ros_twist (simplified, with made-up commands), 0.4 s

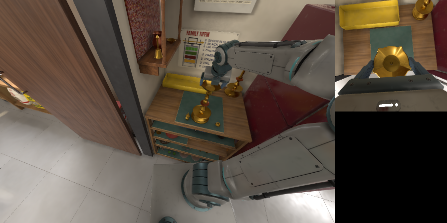R 497 -110 299, 40 -13 -91, -30 -95 0, 99. Base. Camera 1 147 671, 65 -2 -76, -4 -100 0

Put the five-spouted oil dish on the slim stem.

twist: {linear: {x: 0.001, y: 0.000, z: -0.040}, angular: {x: 0.00, y: 0.00, z: 0.00}}
gripper: {position: 0.089}
cmd_vel: {linear: {x: 0.000, y: 0.000}, angular: {z: 0.000}}
